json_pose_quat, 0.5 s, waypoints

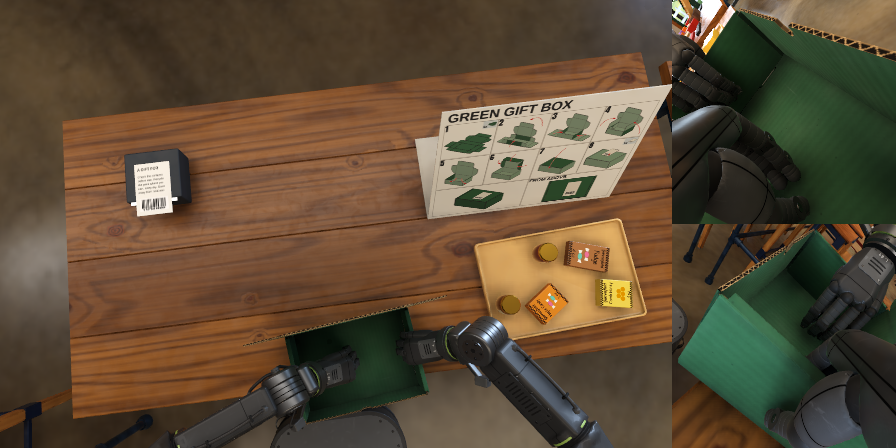R 460 -213 817, 0 0 -100, -11 99 0, 4, tips 13 35 103, 15 51 104, 4 52 104, -11 52 101, -23 52 91. L 447 -50 797, 12 -1 -99, 0 100 -1, 13, tips 12 -26 104, 17 -51 106, 4 -52 105, -11 -53 102, -24 -54 92. Base. Camera 588 -64 1851, 16 -2 -99, -13 -99 0
{"right": {"position": [0.460, -0.213, 0.817], "rotation": [0.001, -0.054, 0.999, 0.000], "gripper": 0.004, "thumb": [0.013, 0.035, 0.103], "index": [0.015, 0.051, 0.104], "middle": [0.004, 0.052, 0.104], "ring": [-0.011, 0.052, 0.101], "little": [-0.023, 0.052, 0.091]}, "left": {"position": [0.447, -0.050, 0.797], "rotation": [0.061, -0.001, 0.998, -0.007], "gripper": 0.013, "thumb": [0.012, -0.026, 0.104], "index": [0.017, -0.051, 0.106], "middle": [0.004, -0.052, 0.105], "ring": [-0.011, -0.053, 0.102], "little": [-0.024, -0.054, 0.092]}, "base": [0.000, 0.000, 0.000]}

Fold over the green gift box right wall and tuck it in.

{"right": {"position": [0.461, -0.213, 0.817], "rotation": [0.002, -0.051, 0.999, 0.003], "gripper": 0.000, "thumb": [0.017, 0.060, 0.089], "index": [0.017, 0.036, 0.099], "middle": [0.004, 0.044, 0.101], "ring": [-0.011, 0.050, 0.101], "little": [-0.023, 0.051, 0.092]}, "left": {"position": [0.446, -0.047, 0.786], "rotation": [0.061, -0.001, 0.998, 0.000], "gripper": 0.018, "thumb": [0.012, -0.026, 0.105], "index": [0.018, -0.062, 0.107], "middle": [0.004, -0.053, 0.105], "ring": [-0.011, -0.052, 0.102], "little": [-0.023, -0.055, 0.092]}}
